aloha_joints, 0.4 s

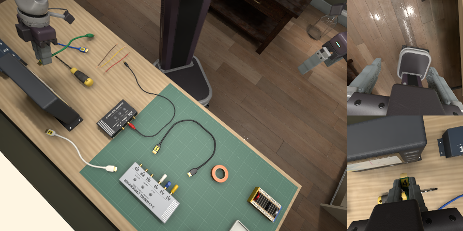R joints 90 46 23 101 -46 -18 17, 109 -626 127, 22 -36 -91, -86 -50 -1, 19. L joints -1 28 22 103 0 27 0, 433 183 226, 0 0 -100, 0 -100 0, 94. Torso joints 787. Base. Camera 577 -395 659, -27 20 -94, 33 94 10
[-0.010, 0.488, 0.388, 1.796, 0.002, 0.470, 0.007, 1.00, 1.570, 0.809, 0.408, 1.759, -0.804, -0.306, 0.297, 0.20, 0.787, 0.000, 0.000, 0.000]

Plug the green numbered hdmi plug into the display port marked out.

[-0.010, 0.489, 0.388, 1.796, 0.001, 0.470, 0.008, 1.00, 1.585, 0.865, 0.422, 1.696, -0.782, -0.314, 0.264, 0.00, 0.787, 0.000, 0.000, 0.000]
